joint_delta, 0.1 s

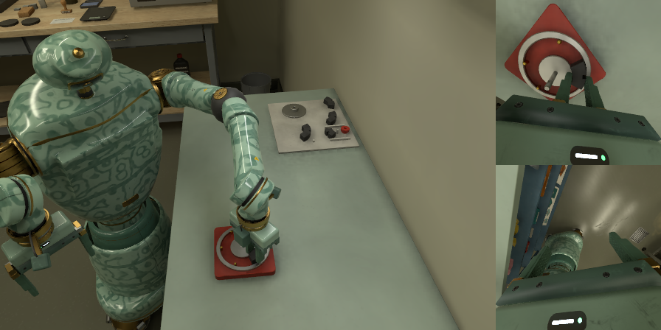R joints 129 62 -90 122 -115 127 -163, 434 -269 130, 0 0 -100, 0 -100 0, 110. L joints 121 3 -112 48 147 -101 157, 662 60 47, 0 0 -100, 100 -9 0, 24. Torso joints 180. Base. Camera 992 -273 748, -53 52 -67, 73 68 -4

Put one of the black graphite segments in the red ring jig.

R500500500499500500500500 L497502500505494506500495 B500500500
